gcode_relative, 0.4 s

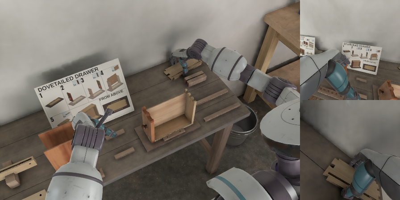R 977 -185 20, 1 0 -100, 99 14 1, 84, tips 21 5 153, 30 108 155, 6 109 154. L 588 414 348, 21 -46 -86, -87 -49 5, 109, tips 21 7 153, 30 -123 155, 6 -123 154. Base. Camera -43 493 1266, 56 -26 -79, -46 -89 -3

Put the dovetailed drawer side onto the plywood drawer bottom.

T1 G91 G1 X0.1 Y0.3 Z25.3 A0.0 B0.0 C0.0 S69.0
T2 G91 G1 X0.0 Y0.0 Z0.0 A0.0 B0.0 C0.0 S109.4
